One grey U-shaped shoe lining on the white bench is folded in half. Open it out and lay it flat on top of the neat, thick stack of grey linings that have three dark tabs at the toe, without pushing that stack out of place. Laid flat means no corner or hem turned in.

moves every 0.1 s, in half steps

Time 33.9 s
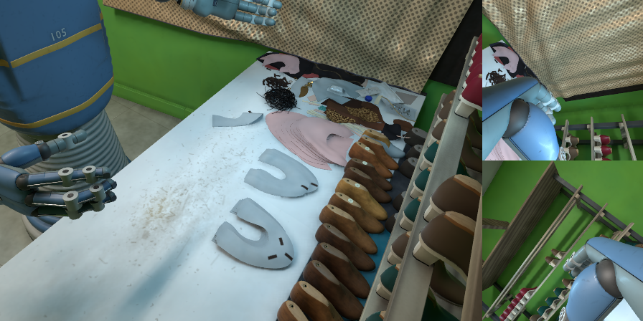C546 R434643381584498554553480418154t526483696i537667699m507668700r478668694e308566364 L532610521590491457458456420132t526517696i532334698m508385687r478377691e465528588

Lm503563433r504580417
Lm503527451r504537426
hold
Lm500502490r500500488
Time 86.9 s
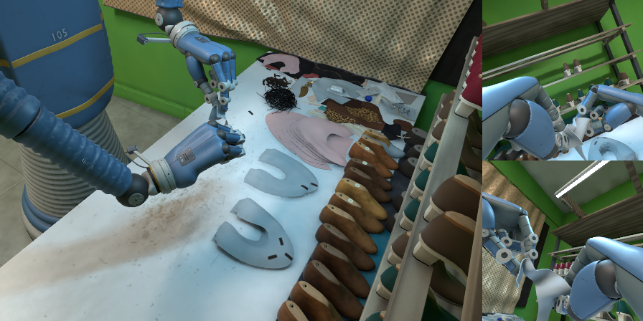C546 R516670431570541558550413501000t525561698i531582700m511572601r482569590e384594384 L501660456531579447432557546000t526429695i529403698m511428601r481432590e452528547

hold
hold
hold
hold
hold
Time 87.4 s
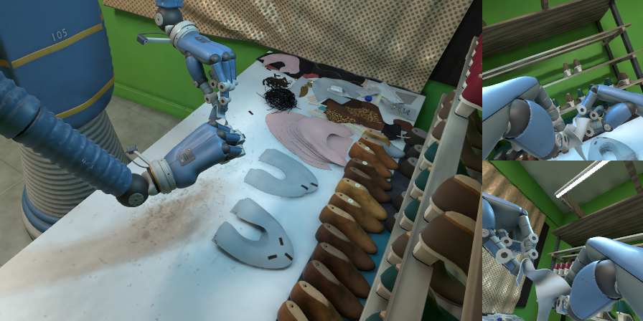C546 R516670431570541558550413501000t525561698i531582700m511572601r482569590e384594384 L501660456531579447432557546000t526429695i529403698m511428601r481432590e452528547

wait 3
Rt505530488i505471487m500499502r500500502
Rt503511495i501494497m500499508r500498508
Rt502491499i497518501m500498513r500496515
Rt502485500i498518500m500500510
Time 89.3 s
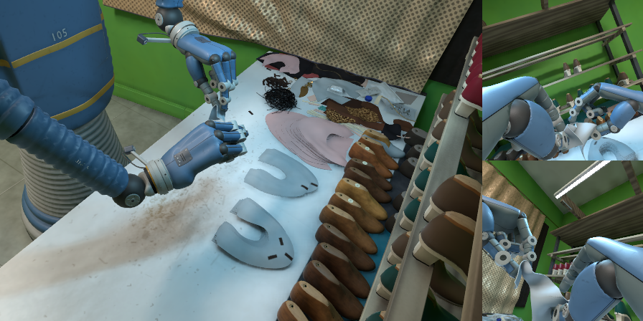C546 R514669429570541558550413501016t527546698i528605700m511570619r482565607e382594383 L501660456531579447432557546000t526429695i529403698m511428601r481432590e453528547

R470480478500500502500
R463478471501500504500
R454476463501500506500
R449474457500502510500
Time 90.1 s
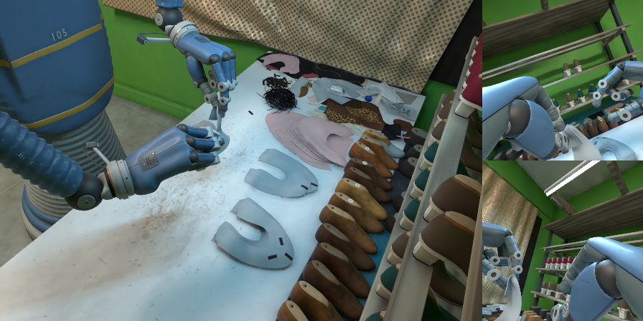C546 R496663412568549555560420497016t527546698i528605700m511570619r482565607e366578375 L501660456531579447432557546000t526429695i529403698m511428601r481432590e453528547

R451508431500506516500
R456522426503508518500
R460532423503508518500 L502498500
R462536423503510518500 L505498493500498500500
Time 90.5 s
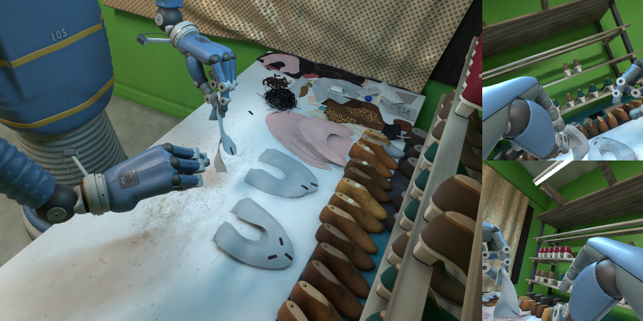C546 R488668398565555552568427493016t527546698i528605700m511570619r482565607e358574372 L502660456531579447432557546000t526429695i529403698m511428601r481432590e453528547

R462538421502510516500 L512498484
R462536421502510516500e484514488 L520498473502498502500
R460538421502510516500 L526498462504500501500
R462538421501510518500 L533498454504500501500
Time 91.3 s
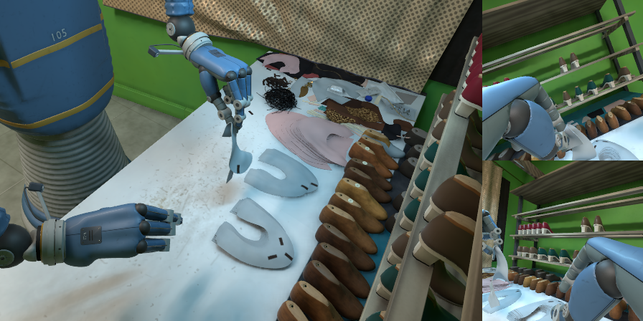C546 R474683369559566547579442482016t527546698i528605700m511570619r482565607e351576368 L512661441529582451430553547000t526429695i529403698m511428601r481432590e452531541

R462538421503512518500e501522494 L537496450502498500500
R462538421501512518500e507524495 L537498450502498500500
R464534425500510516500e510524497 L537498448502498500500
R465532429500510514500 L537498450502498500500
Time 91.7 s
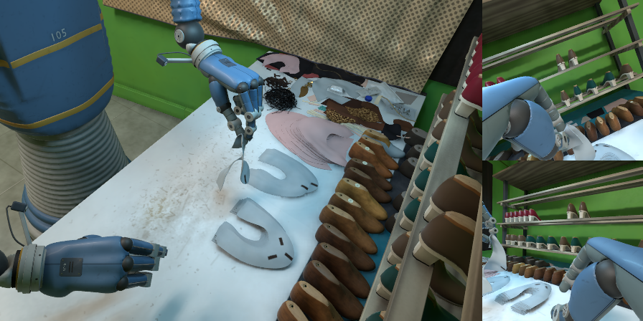C546 R466692351554571545584452474016t527546698i528605700m511570619r482565607e350578367 L520662429529584453429551548000t526429695i529403698m511428601r481432590e451534535

R471526442500508512500 L535498452502498500500
R477522457500508510500 L530500459502498500500
R488510476 L525496468
R494502489499504504500 L517496479
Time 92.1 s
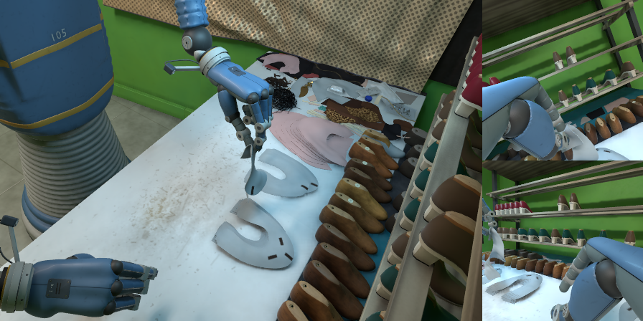C546 R462696343552573544585457471016t527546698i528605700m511570619r482565607e350581367 L525662422528585455428549549000t526429695i529403698m511428601r481432590e451538530

L509496491500498498500
hold
hold
hold
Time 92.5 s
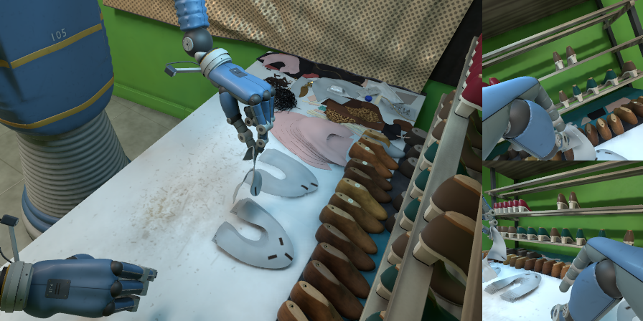C546 R462696343551574543586458470016t527546698i528605700m511570619r482565607e350580367 L526662420529585456428550548000t526429695i529403698m511428601r481432590e450539529

hold
hold
hold
hold
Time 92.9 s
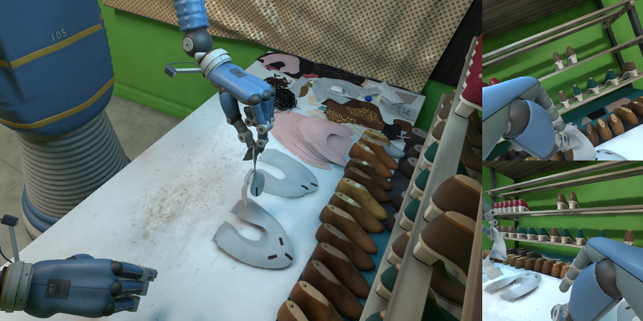C546 R462696343551574543586458470016t527546698i528605700m511570619r482565607e350580367 L526662420529585456428550548000t526429695i529403698m511428601r481432590e450539529

hold
hold
hold
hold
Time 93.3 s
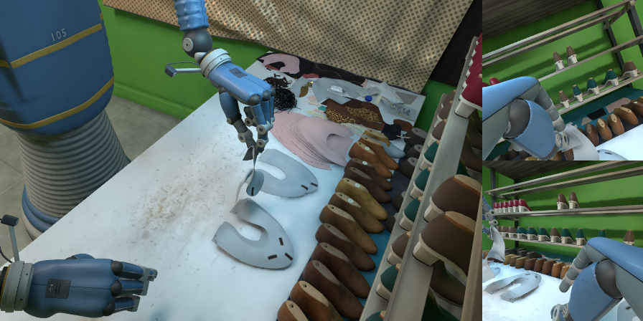C546 R462696343551574543586458470016t527546698i528605700m511570619r482565607e350580367 L526662420529585456428550548000t526429695i529403698m511428601r481432590e450539529

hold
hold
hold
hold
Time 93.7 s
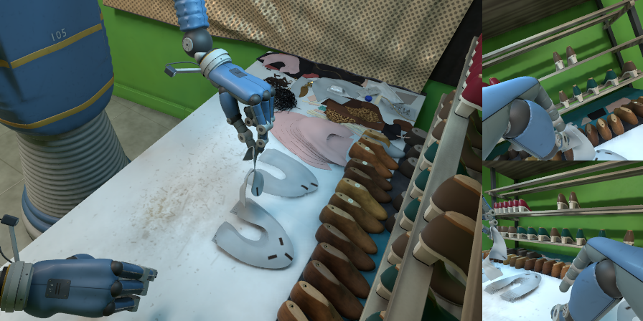C546 R462696343551574543586458470016t527546698i528605700m511570619r482565607e350580367 L526662420529585456428550548000t526429695i529403698m511428601r481432590e450539529

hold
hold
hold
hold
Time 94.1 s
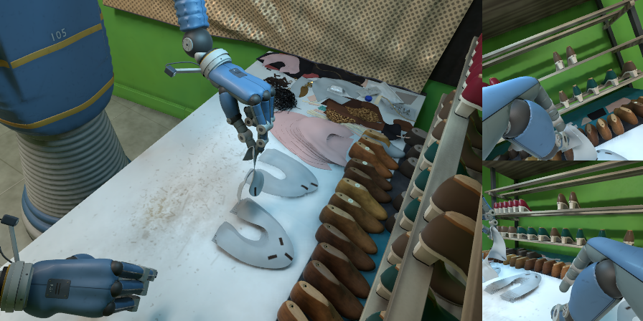C546 R462696343551574543586458470016t527546698i528605700m511570619r482565607e350580367 L526662420529585456428550548000t526429695i529403698m511428601r481432590e450539529

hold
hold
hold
L506502497500502498500
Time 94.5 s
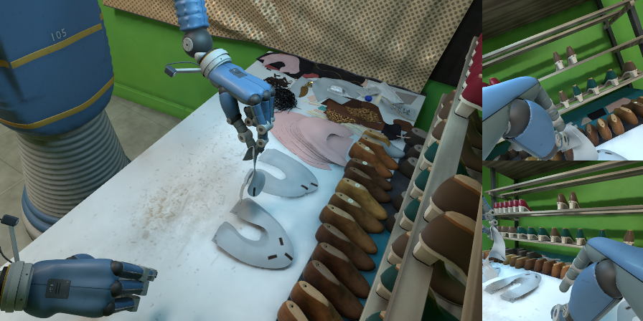C546 R462696343551574543586458470016t527546698i528605700m511570619r482565607e350580367 L526662420529585456428550548000t526429695i529403698m511428601r481432590e450539529

L511508490499504496500
R498496502 L521518477497506494500
L529526465497508492500
L534532460497508492500
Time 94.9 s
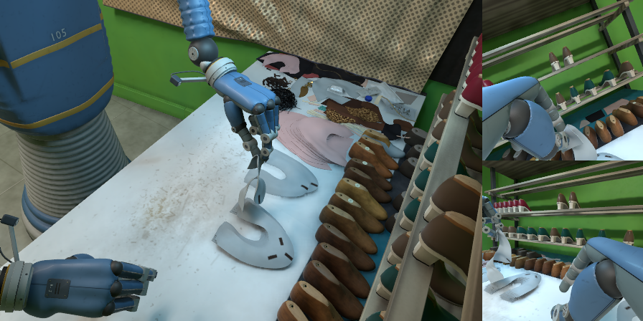C546 R462696343551574543586458470016t527546698i528605700m511570619r482565607e350580367 L530666414530584454432553551000t526429695i529403698m511428601r481432590e454544527

L539534462499506492500
L542532467501500496500
L546530471502496498500
L547530475504494501500
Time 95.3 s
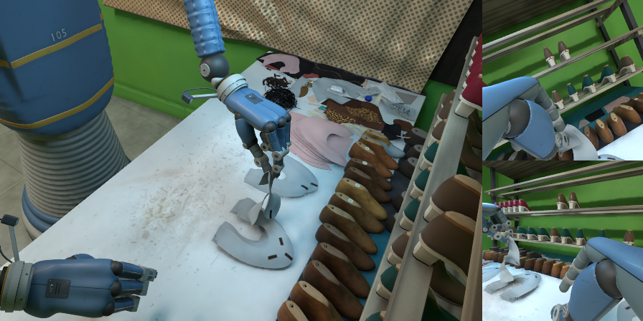C546 R462696343552574543586458470016t527546698i528605700m511570619r482565607e350580367 L539673408531584455433553552000t526429695i529403698m511428601r481432590e458554522

L547530477504492501500
L545530475507488503500e494568450
L542532473508486501500e486572446
L534532469510484500500e472576434
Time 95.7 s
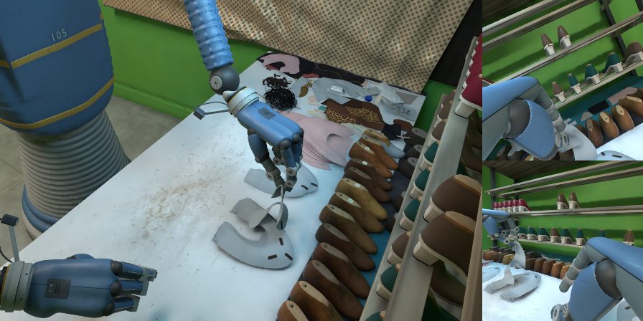C546 R462696343552574543586458470016t527546698i528605700m511570619r482565607e350580367 L548680403531587462428547551000t526429695i529403698m511428601r481432590e458564515

L525532466510482500500e451580420
L511526464508480499500e434580413
L498520462507478495500e442580426
L486518462507478491500e467582446
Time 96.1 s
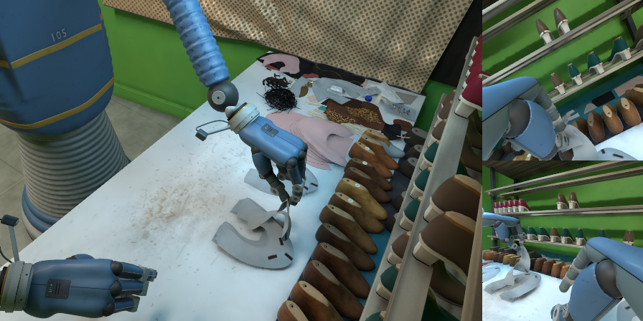C546 R462697343551574543586458470016t527546698i528605700m511570619r482565607e350580367 L550686395534590471422544544000t526429695i529403698m511428601r481432590e450574504

L480522461506474487500e488592463
L472530464506472485500e502606473
L469532466504474485500e507614479
L467532471502478488500e508618485
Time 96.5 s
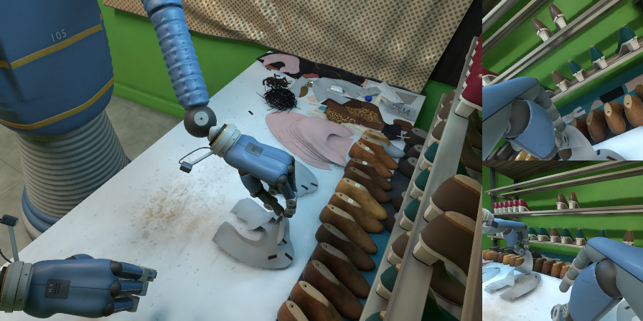C546 R462697343551574543586458470016t527546698i528605700m511570619r482565607e350580367 L546691388545587481419548533000t525429695i529403698m511428601r481432590e448587498

L467528473498482490500e502618484
L468528479497486490500e500616488
L467528481495492493500e501604492
L470528486493496497500e502590498
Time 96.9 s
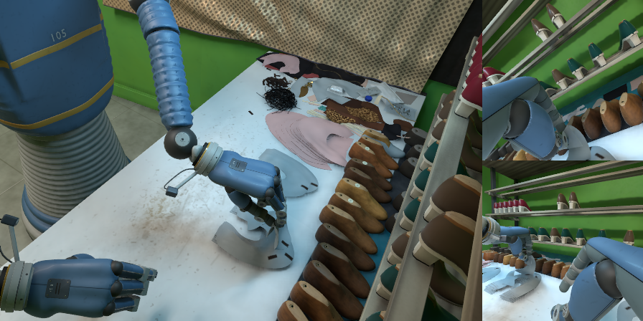C546 R462696343551574543586458470016t527546698i528605700m511570619r482565607e350580367 L541697383551585485419553525000t525429695i529403698m511428601r481432590e448602496

L472530490492502501500e507568505
L473528494493506505500e515554508
L473528496496510511500e522540515
L478522499496512517500e532526521
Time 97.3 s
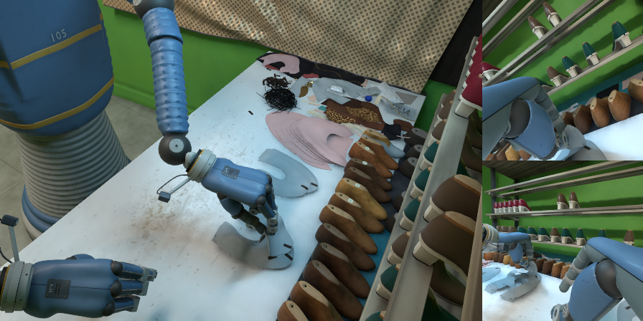C546 R462697343551574543586458470016t527546698i528605700m511570619r482565607e350580367 L536703381547586481418550526000t525429695i529403698m511428601r481432590e451608498

L480516503498514525500e538510526
L483510507499514531500
L481506509500514536500
L481502509500514538500
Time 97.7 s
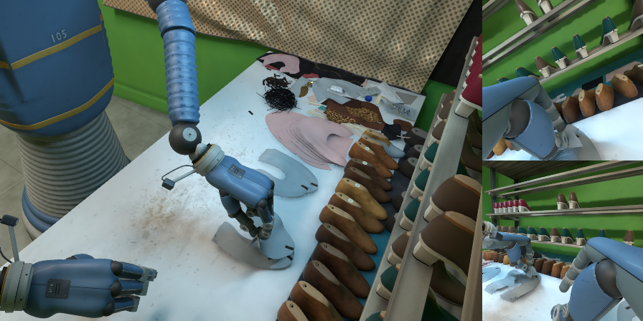C546 R462696343551574543586458470016t527546698i528605700m511570619r482565607e350580367 L532707381528593478412534533000t525429695i529403698m511428601r481432590e459605504

L483500511500514538500
L485502510499512535500
L489500510500510526500
L491498507499508518500
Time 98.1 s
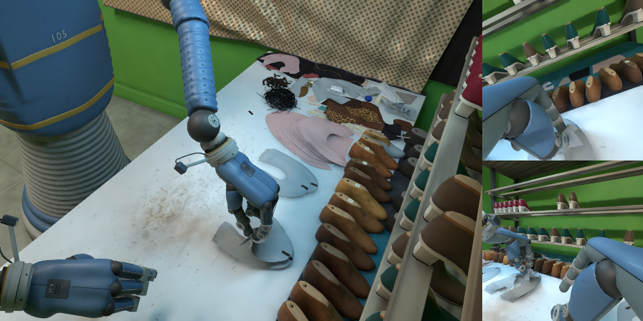C546 R462696343551574543586458470016t527546698i528605700m511570619r482565607e350580367 L528708382507597478409516539000t526429695i529404698m511428601r481432590e466604511

L493496505
hold
hold
hold
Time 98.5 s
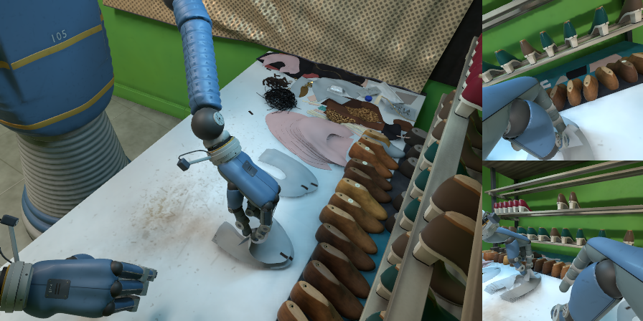C546 R462696343551574543586458470016t527546698i528605700m511570619r482565607e350580367 L528708382505597477410514540000t526429695i529404698m511428601r481432590e467604512

hold
hold
hold
L495494507
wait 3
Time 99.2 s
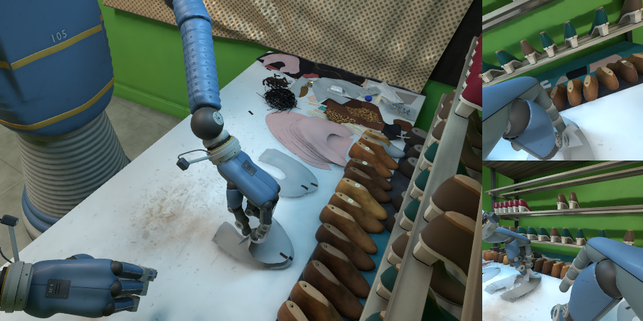C546 R462696343551574543586458470016t527546698i528605700m511570619r482565607e350580367 L528708382505597477410514540000t526429695i529404698m511428601r481432590e467603512

L497500505501500506500
L495506505504502512500
L495514507504506516500
L495518507505508517500
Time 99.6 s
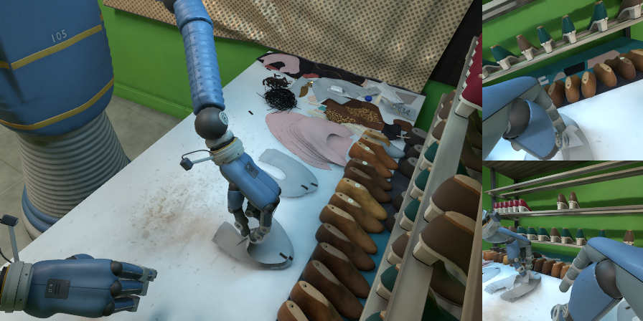C546 R462696343551574543586458470016t527546698i528605700m511570619r482565607e350580367 L527709382499598479410507542000t526429695i529404698m511428601r481432590e467607512

L499520506500508512500
L502518502497506505500
L504516501494506499500
L504514499493504497500
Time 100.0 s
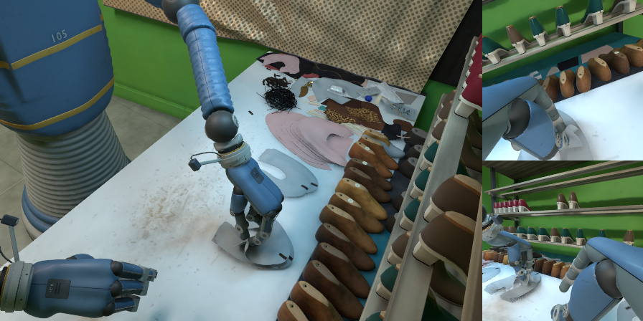C546 R462696343551574543586458470016t527546698i528605700m511570619r482565607e350580367 L527714382492598480411502546000t526430695i529404698m511428601r481432590e468614512

L504512501494502499500
L502508502494500499500
L501502504
hold
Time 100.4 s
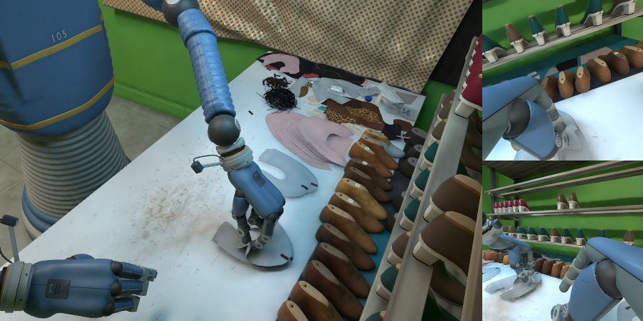C546 R462696343551574543586458470016t527546698i528605700m511570619r482565607e350580367 L529716381492597477412504547000t526430695i529404698m511428601r481432590e468616513

L495496507
hold
hold
Lt504481492i504522492m500500501r500500501
Lt502501498i501508497m500503505r500502507
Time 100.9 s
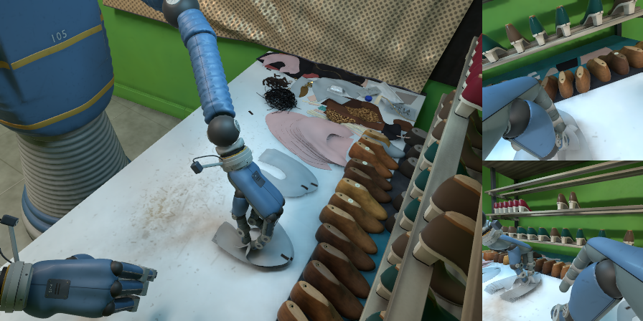C546 R462696343551574543586458470016t527546698i528605700m511570619r482565607e350580367 L529717381492597476412504547000t526430695i529404698m511428601r481432590e468616513

Lt501524502i499491501m499500509r500503512
Lt501532503i498484502m499501511r500500511
Lt500531503i497481503m500500508r500501509
Lt500515501i499491501m500500503r500501506
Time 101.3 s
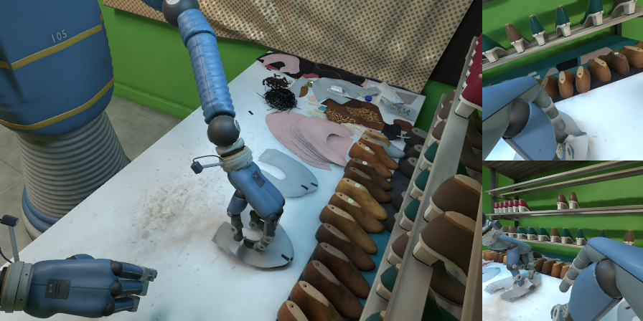C546 R462697343551574543586458470016t527546698i528605700m511570619r482565607e350580367 L529717381492597477412504547023t526459698i528390700m511430613r481433603e468616513

Lt500504500i499498500m500500504
Lt500499500r500501501
hold
Lm500499504
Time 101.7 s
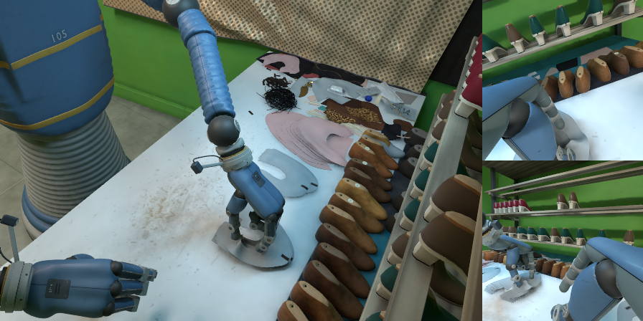C546 R462696343551574543586458470016t527546698i528605700m511570619r482565607e350580367 L529717381492597477412504547028t526463698i527388700m511430617r481435606e468616513

hold
hold
Lm500500501
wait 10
L497494507
hold
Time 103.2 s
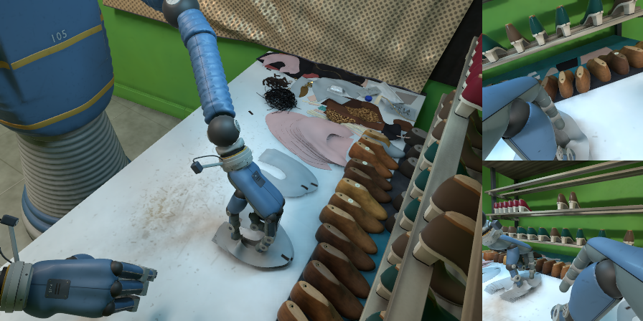C546 R462696343551574543586458470016t527546698i528605700m511570619r482565607e350580367 L529717381492597477412504547028t526462698i527388700m511430620r481435606e468616513

hold
hold
L495488507
L493480507
L493468507499500496500
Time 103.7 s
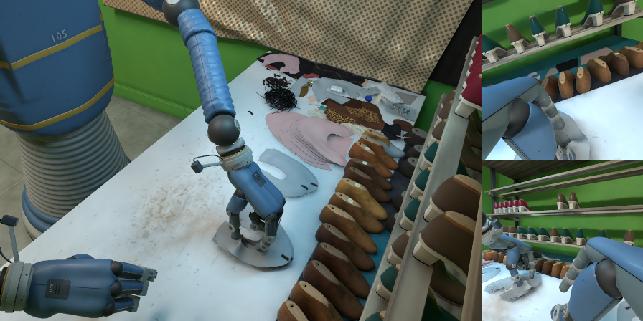C546 R462697343551574543586458470016t527546698i528605700m511570619r482565607e350580367 L529716381492597476412504547028t526462698i527388700m511430620r481435606e468616513

L493462507501500494500
L491458505502502486500
L489462506503504477500
L486466504503504469500
